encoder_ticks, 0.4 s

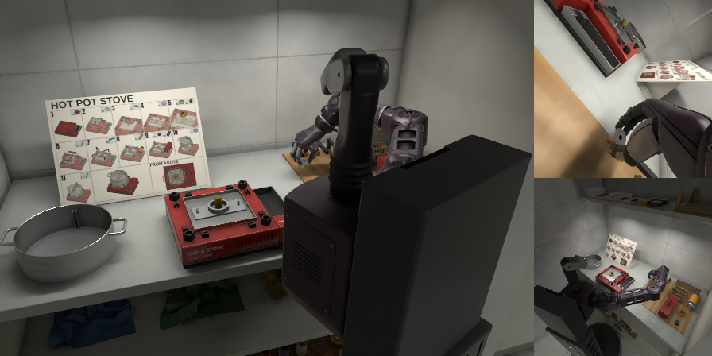R joints 98 63 -104 61 131 -67 -85, 553 -382 52, 20 -7 -98, 34 94 0, 20, tips 13 23 104, 20 56 105, 5 55 105, -8 35 48, -18 34 44. Torso joints 537. Base. Camera -339 466 643, 69 -55 -47, -62 -79 1
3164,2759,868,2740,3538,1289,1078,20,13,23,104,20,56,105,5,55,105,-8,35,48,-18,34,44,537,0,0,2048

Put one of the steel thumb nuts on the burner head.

3240,2753,879,2928,3533,1217,1099,4,14,38,100,19,47,103,5,47,103,-9,36,47,-18,35,43,537,0,0,2048
